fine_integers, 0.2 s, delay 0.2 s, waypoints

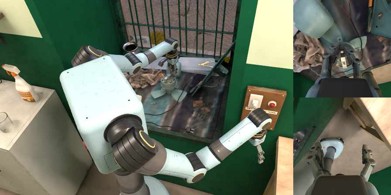R 516 -241 248, 0 0 -100, 0 -100 0, 104. L 535 494 136, 1 0 -100, 18 -98 0, 10. Camera -49 -677 1342, 21 65 -73, 90 -43 -12
51640,-24076,24814,31413,-2,4,10400,53478,49412,13571,31280,2799,190,1045

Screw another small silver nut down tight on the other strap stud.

51650,-24106,24833,31414,0,13,10400,53356,48744,13506,30519,-7510,98,930
